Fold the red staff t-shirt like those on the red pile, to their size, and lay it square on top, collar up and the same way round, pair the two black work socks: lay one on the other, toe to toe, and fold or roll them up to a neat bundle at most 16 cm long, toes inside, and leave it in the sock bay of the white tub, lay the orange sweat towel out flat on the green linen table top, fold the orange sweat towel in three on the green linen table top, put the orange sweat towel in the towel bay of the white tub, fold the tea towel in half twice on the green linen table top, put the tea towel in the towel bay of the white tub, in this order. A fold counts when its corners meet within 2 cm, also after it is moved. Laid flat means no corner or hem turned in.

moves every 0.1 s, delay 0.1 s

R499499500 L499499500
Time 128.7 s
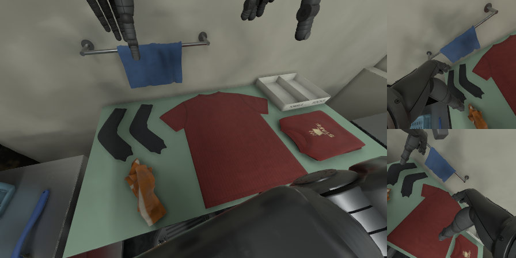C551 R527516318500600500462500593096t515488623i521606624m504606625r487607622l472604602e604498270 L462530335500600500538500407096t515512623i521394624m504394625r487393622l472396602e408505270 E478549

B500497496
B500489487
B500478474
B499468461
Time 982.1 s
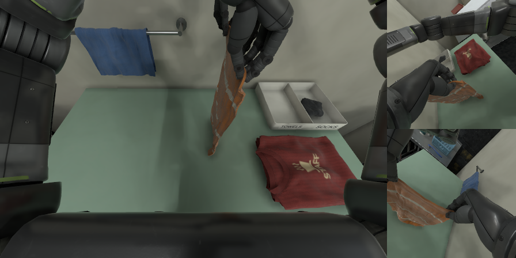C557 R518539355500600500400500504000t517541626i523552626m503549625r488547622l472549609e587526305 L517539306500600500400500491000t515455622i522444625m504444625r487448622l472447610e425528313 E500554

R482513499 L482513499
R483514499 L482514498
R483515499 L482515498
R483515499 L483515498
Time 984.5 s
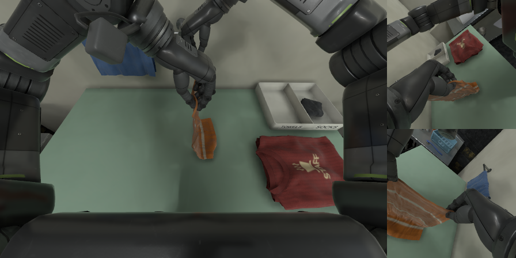C557 R498559355500600500400500504000t517541626i523552626m503549625r488547622l472549609e580534312 L497559306500600500400500491000t515455622i522444625m504444625r487448622l472447610e403544309 E500554

hold
hold
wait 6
R499497499 L499497499
R498493499 L498494499
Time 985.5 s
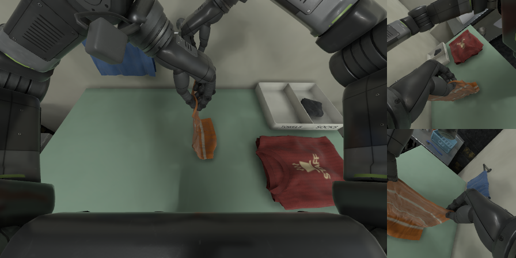C557 R498559355500600500400500504000t517541626i523552626m503549625r488547622l472549609e580534311 L497559306500600500400500491000t515455622i522444625m504444625r487448622l472447610e403544309 E500554

R495487499 L495488499
R493482499e490488500 L493483498
R491479499e487485500 L491478498
R490476499 L490476498
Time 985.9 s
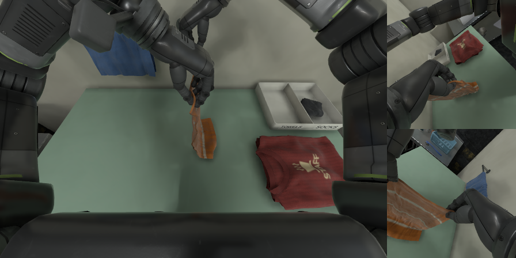C557 R496555355500600500400500504000t517541626i523552626m503549625r488547622l472549609e577532312 L495555306500600500400500491000t515455622i522444625m504444625r487448622l472447610e402542308 E500554

R490476499 L490476498
R490475499 L490476499
R490477499 L490476499
R489476499 L489476499
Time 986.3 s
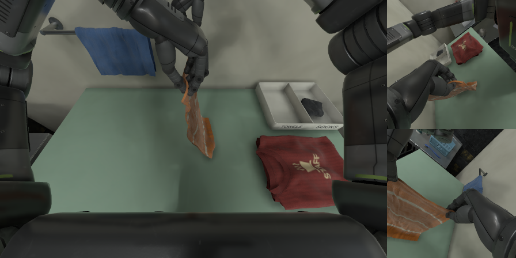C557 R492546355500600500400500504000t517541626i523552626m503549625r488547622l472549609e572526312 L492546306500600500400500491000t515455622i522444625m504444625r487448622l472447610e401538307 E500554

R489476499 L489476498
R489476499 L489477498
R489478499 L489478498
R490480499 L490480499
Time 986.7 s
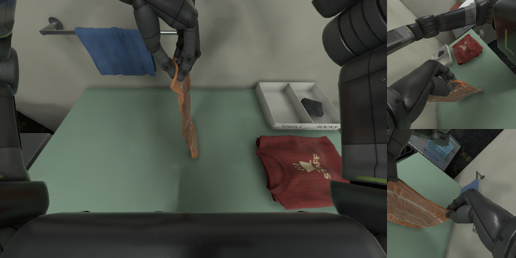C557 R488537355500600500400500504000t517541626i523552626m503549625r488547622l472549609e565522311 L487537306500600500400500491000t515455622i522444625m504444625r487448622l472447610e401534305 E500554

R493485499 L493485499e497490495
R496490499 L496490499e497493496
R499495499 L499495498
R500497499
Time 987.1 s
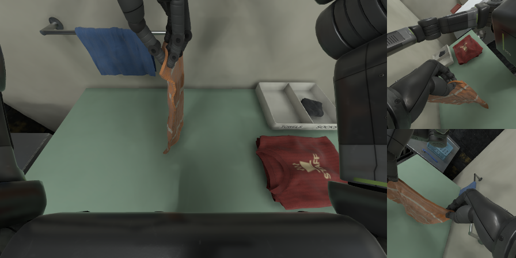C557 R485532355500600500400500504000t517541626i523552626m503549625r488547622l472549609e560519311 L484532306500600500400500491000t515455622i522444625m504444625r487448622l472447610e400531304 E500554

L501499499
L501499499
hold
hold
